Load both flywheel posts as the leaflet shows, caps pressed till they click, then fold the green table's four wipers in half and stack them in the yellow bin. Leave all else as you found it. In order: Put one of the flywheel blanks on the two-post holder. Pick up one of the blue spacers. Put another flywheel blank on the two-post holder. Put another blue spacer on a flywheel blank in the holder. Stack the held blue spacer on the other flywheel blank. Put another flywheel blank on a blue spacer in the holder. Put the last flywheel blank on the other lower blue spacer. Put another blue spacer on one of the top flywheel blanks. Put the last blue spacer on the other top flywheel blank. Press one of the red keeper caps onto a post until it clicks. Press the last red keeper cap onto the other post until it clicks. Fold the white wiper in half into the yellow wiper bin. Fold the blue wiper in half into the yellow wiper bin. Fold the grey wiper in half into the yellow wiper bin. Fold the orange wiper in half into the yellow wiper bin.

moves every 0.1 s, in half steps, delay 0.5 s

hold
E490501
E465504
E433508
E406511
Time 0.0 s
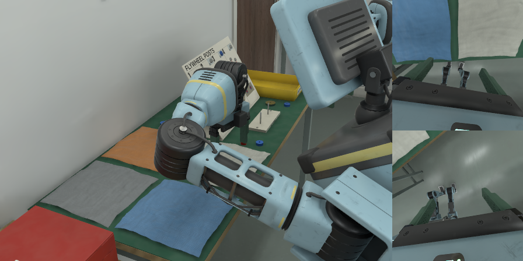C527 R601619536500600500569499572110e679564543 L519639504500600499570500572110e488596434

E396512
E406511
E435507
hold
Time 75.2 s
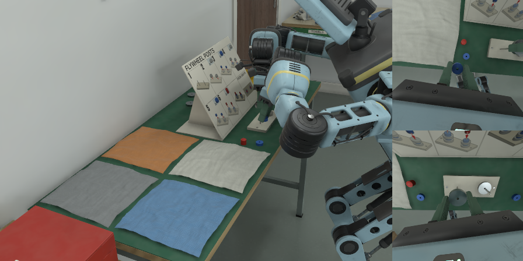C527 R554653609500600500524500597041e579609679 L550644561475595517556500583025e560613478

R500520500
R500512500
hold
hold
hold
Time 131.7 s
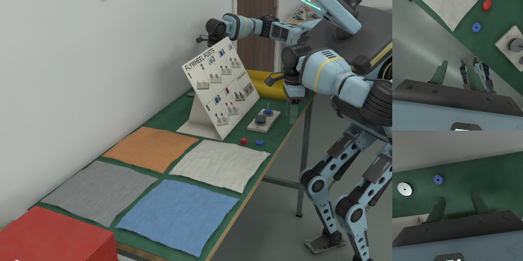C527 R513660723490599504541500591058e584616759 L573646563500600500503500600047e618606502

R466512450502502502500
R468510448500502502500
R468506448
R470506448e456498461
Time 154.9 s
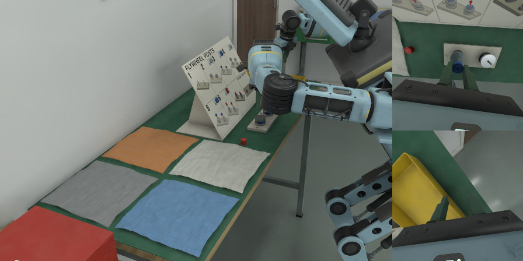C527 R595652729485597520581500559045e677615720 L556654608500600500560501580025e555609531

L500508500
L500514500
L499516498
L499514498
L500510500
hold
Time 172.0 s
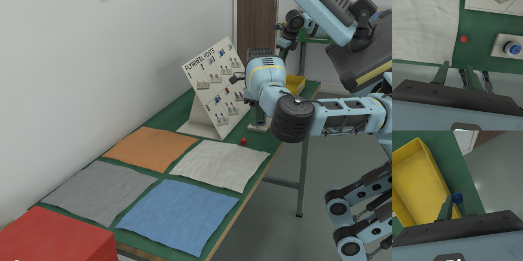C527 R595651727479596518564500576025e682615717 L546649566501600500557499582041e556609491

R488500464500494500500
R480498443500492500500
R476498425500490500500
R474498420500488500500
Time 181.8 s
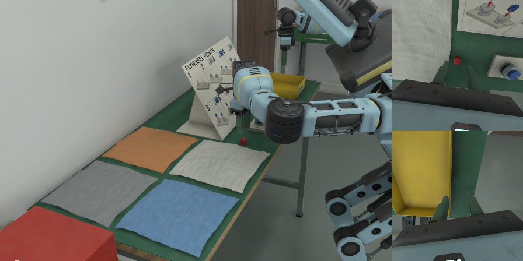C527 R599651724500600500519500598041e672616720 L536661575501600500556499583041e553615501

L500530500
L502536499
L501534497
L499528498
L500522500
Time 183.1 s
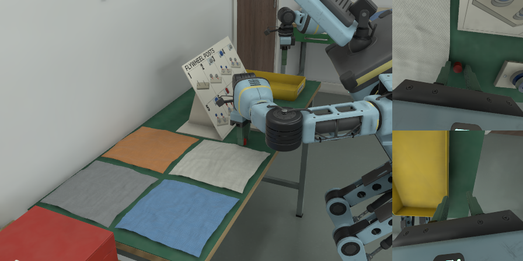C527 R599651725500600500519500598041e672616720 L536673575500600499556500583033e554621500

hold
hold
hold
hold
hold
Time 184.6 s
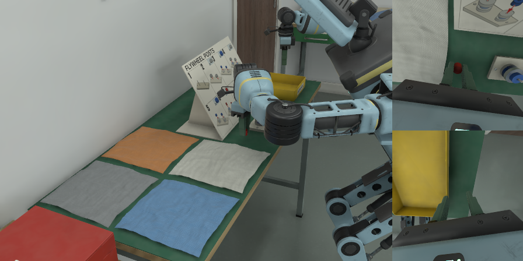C527 R599651725500600500519500598041e672616720 L537663578500600500556500583019e553617502

L539488566501504502500
L536496565501506502500
L530498555502506499500
L520500539502504499500
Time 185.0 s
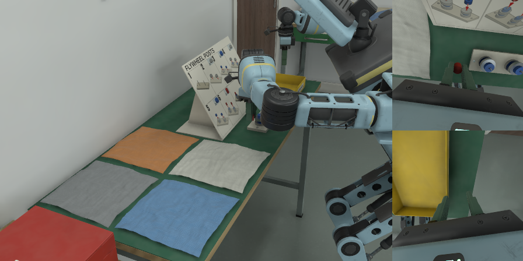C527 R599651725500600500519500598041e672616720 L545655590500600500556500583019e552612513

L511500519
hold
hold
hold
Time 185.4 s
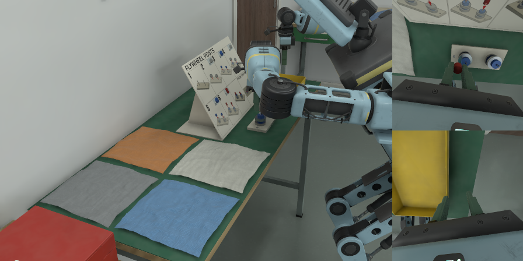C527 R599651725500600500519500598041e672616720 L553653604500600500558500581019e553610526

hold
L500508500
L500516500
L502518499
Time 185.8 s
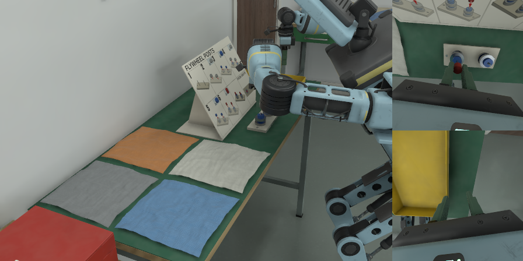C527 R599651725500600500519500598041e672616720 L555653608500600501559499581019e554609531

L501516497
L499510498
L500504500
hold
hold
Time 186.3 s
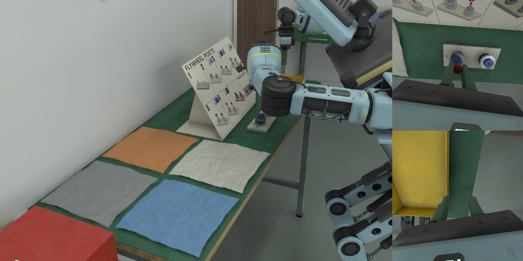C527 R599651725500600500519500598041e672616720 L555655608500600501559499581019e554610531

hold
L500502500
L498504501
L498508501
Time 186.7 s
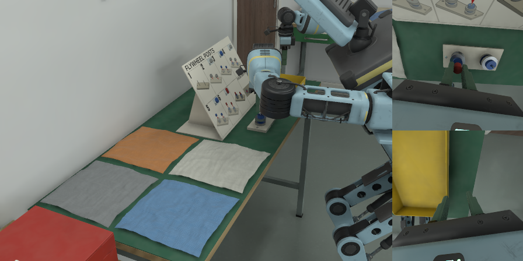C527 R599651725500600500519500598041e672616720 L555657607500600501559499581019e554612530

L500508500
L500508500
L500508500
L500506500
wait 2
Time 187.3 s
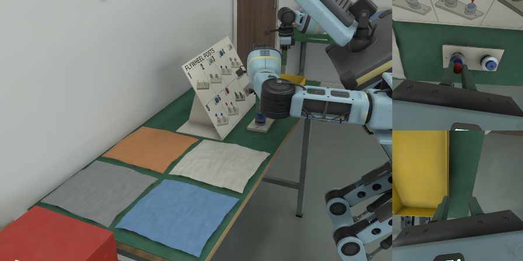C527 R599651725500600500519500598041e672616720 L555658608500600501559499581019e554612531

hold
hold
L500502500
L500504500
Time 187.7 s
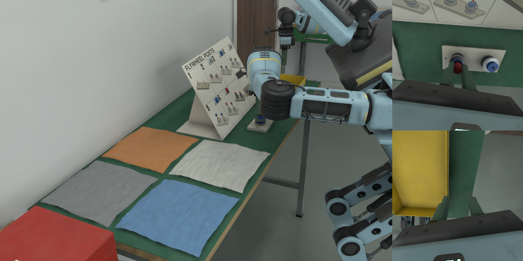C527 R599651725500600500519500598041e672616720 L555660608500600501559499581019e554613531

L500506500
L500506500
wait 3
L500508500
L500510500
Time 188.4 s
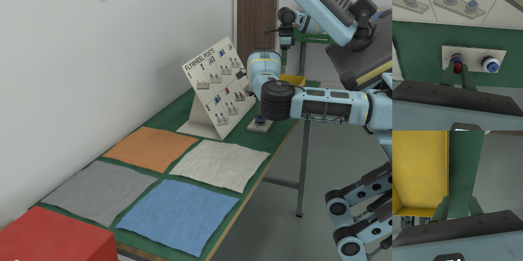C527 R599651725500600500519500598041e672616720 L555660608500600501559499581019e554613530

L500512500
hold
L500514500
hold
hold
L500516500
hold
L500520500
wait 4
L500524500
L500526500
hold
L500526500
hold
hold
L500528500
L500530500
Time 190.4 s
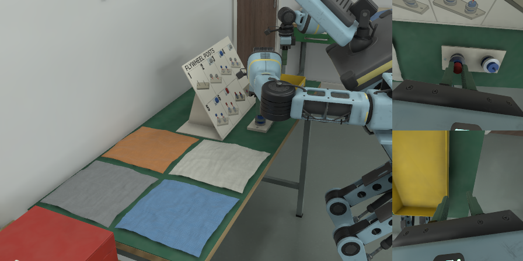C527 R600651725500600500519500598041e672616720 L555660608500600501559499581019e554614530

hold
L500530500
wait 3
L500524500
L500518500
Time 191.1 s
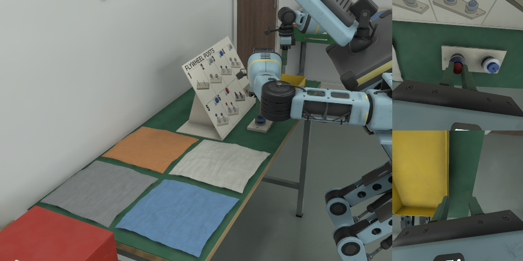C527 R600651725500600500519500598041e672616720 L555661608499600501559499581019e554614530

L500514500
L500510500
L500504500
L500500500
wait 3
L500500500500500500509
hold
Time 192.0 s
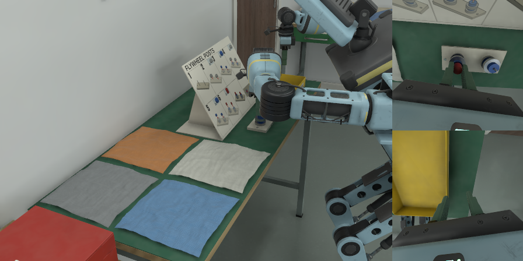C527 R599651725500600500519500598041e672616720 L555661608500600501559499581019e554614530

L500496500
L500492500
L500490500500500500509
L500486500
L500488500500500500500
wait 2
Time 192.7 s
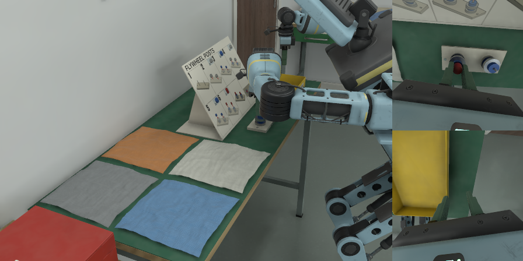C527 R599651725500600500519500598041e672616720 L555661608500600501559499581020e554614530

hold
L500498500
hold
hold
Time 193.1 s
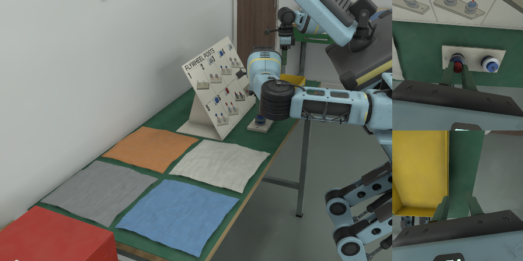C527 R599651725500600500519500598041e672616720 L555660608500600501559500581020e554613531

L500498500500500500520
hold
hold
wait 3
L500490500
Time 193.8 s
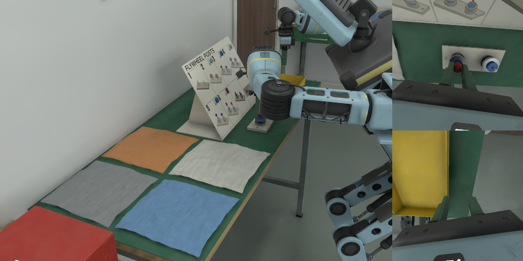C527 R599651725500600500519500598041e672616720 L555659608500600501559499581023e554613531

L500476500
L500462500
L500454496
L496460478
L490472454
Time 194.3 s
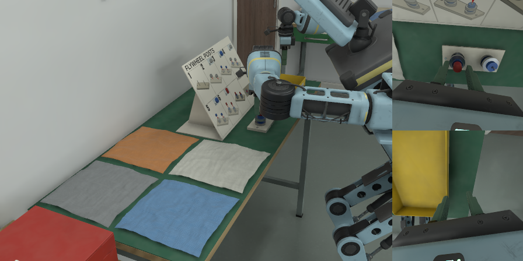C527 R599651725500600500519500598041e672616720 L555659608500600501559499581040e554613531

L485484430
L482492414
L481498407e498496406
L481498407e507478404
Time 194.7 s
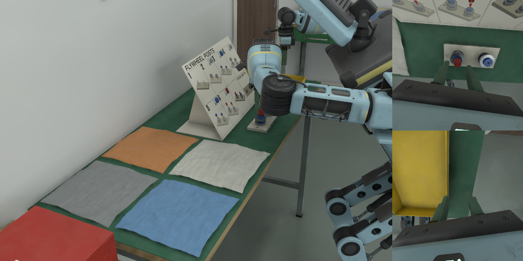C527 R599651725500600500519500598041e672616720 L555651607500600501559499581040e554609531

L481496407e512482406
L482496409e515492414
L485498425
L489498448
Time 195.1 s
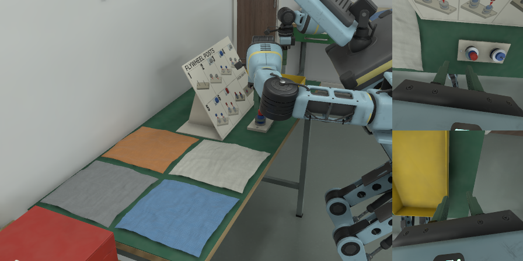C527 R599651725500600500519500598041e672616720 L552647593500600501559499581040e553608517

L495500476
L499500494
hold
hold
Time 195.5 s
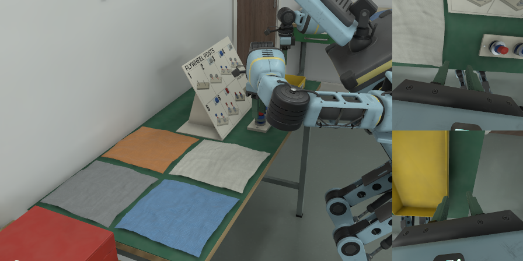C527 R599651725500600500519500598041e672616720 L548647573500600501559499581040e555605496

hold
B500497503
B499493509
B498488516
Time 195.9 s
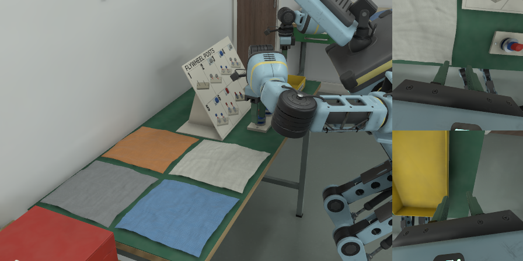C527 R599651725500600500519500598041e672616720 L547646566500600501559499581040e557605490

B498483522
B498479527
B498475532
B497472537
B497469541
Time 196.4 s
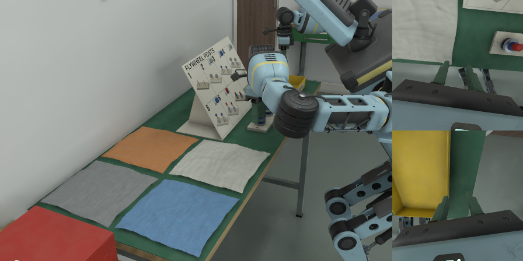C527 R597651725500600500517500598041e671616722 L548646565500600501558499582040e558605490

B497467544
L498500501 B497465546
B496463548
B496463548
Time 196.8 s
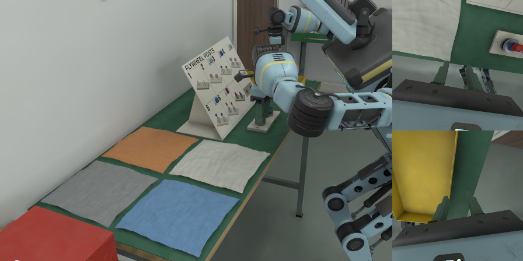C527 R586651728500600500508500600041e661616731 L551646565500600501550499587040e567605491

B497464548
B497465547
B497466545
B497468542
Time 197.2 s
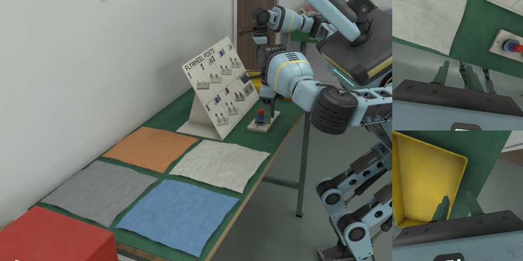C527 R568651731500600500495500600041e643616743 L556646564500600501538499593040e582605493

B497471538
B498475533
B498479528
B498483523
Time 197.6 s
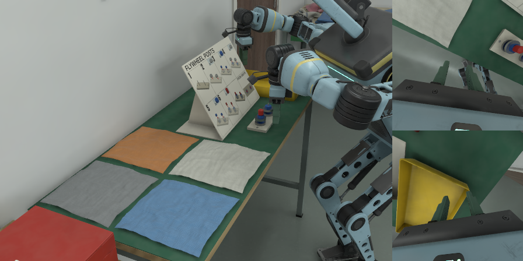C527 R550651731500600500480500598041e621616754 L562646564500600501524499597040e598605497

B498487517
B499491511
hold
hold
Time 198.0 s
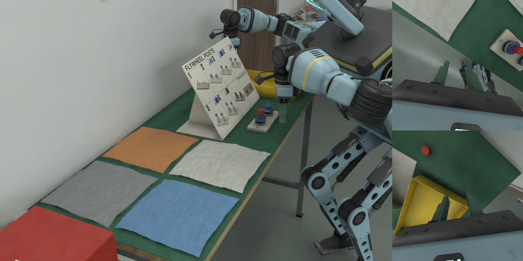C527 R535651729500600500469500595041e603616760 L566646565500600501513499599040e611605503

hold
hold
hold
R493504491500498500500
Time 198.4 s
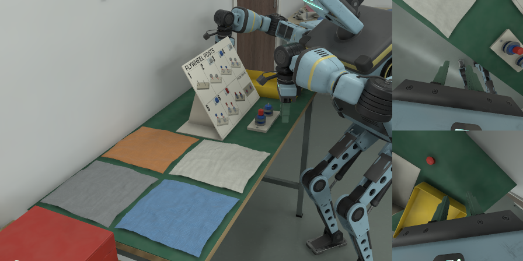C527 R529651728500600500465500594041e594616762 L568646565500600501508499600040e616605506

R484510480500496500500
R476516469500492500500
R471518460500490500500
R467520456500490500500
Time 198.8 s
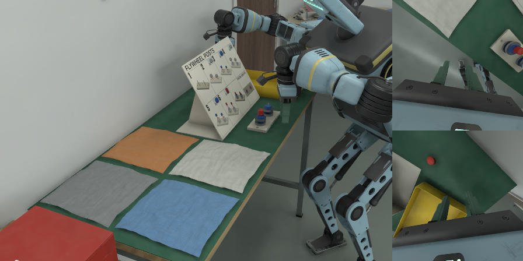C527 R529651728500600500465500594041e594616762 L568646565500600501508499600040e616605506

R467520456500490500500
R467518458500490500500
R469520458500490502500
R474524465500492502500
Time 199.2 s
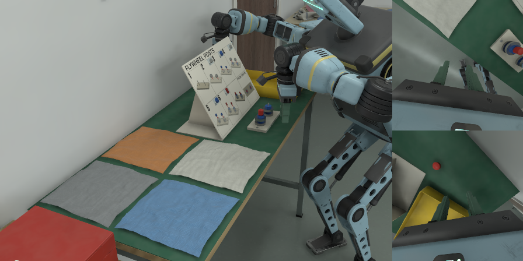C527 R525654723500600500461500592041e590615761 L568646565500600501508499600040e616605506

R481526474
R490524483498498500500
R495518491
R498510496
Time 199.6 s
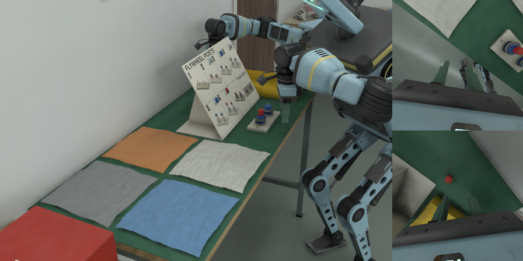C527 R518658713501600500454500589041e580616757 L568646565500600501508499600040e616605506

hold
hold
hold
hold
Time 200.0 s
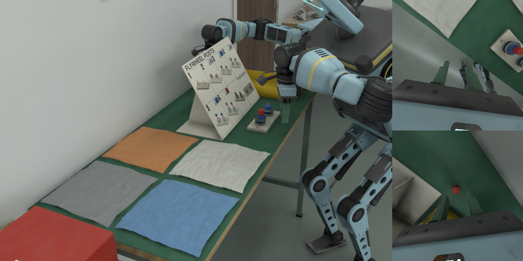C527 R514663708500600500451500587041e575617753 L568646565500600501508499600040e616605506

R497516496500500500495
R495532493
R497532496500500500495
R500524500
R500520500
R500518500
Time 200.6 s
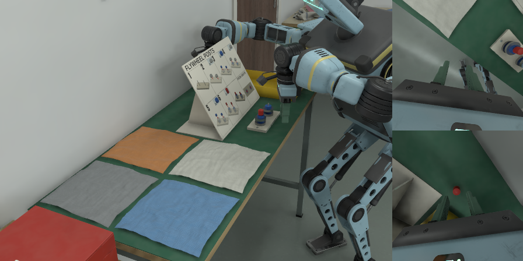C527 R514664708500600500451500587041e574617753 L568646565500600501508499600040e616605506

R500512500
hold
hold
hold
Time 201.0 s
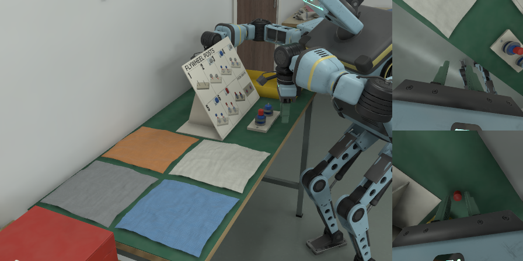C527 R514670707500600500451500587034e574618753 L568646565500600501508499600040e616605506

hold
R500500500500500500466
hold
hold
hold
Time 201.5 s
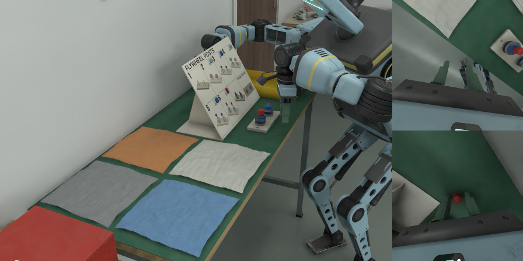C527 R514673707500600500451500587034e574618753 L568646565500600501508499600040e616605506

hold
hold
hold
hold
R500488500
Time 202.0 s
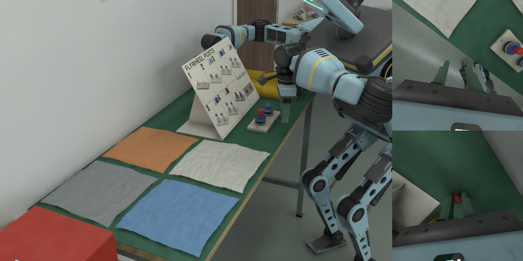C527 R514673707500600500451500587019e574618753 L568646565500600501508499600040e616605506

R500474500
R504460502
R507450509500502500500
R512446520500506500500
R520448531502508500500
R529458540502510500500
R537468547500510500500
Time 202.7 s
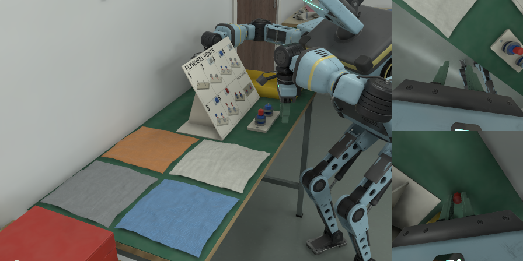C527 R514669707500600500451500587019e574618753 L568646565500600501508499600040e616605506

R542474553500510500500
R544478554500512500500e555500527
R537484545500510498500e546506520
R526490531500506498500
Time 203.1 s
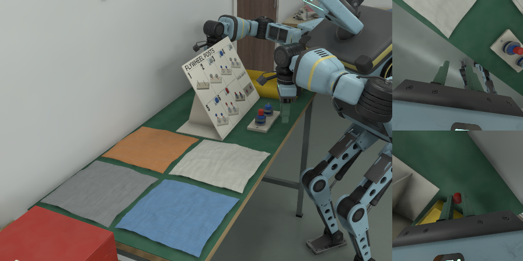C527 R517657712500600500455499589019e577616755 L568646565500600501508499600040e616605506

R514496516
R503498504500502500500
hold
R500500500
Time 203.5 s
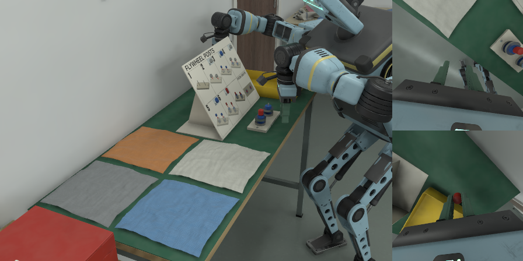C527 R527652723499600500463500593019e589615761 L568646565500600501508499600040e616605506

hold
B500503497
B501507491
B502512484
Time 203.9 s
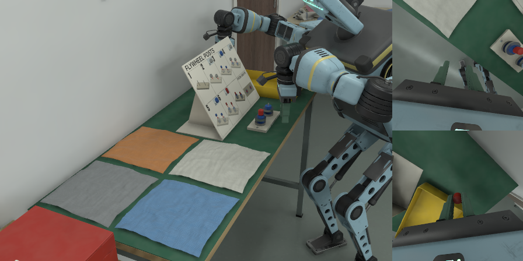C527 R529651726500600500465500594019e593616762 L568646565500600501508499600040e616605506

B503517478
B503521473
B504524468
B504527464
B505531460
